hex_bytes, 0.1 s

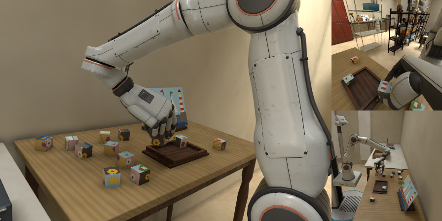R 7 235 720, 19 85 49, 93 0 -36, 19, tips 21 39 176, 22 95 177, 9 64 90, -15 60 80, -31 59 72. Base. Camera 349, 2 21 98, 99 -11 0

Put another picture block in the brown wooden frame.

8EB8778B47AE80B891F9C800800800800800800800800800800800800800800800800800800
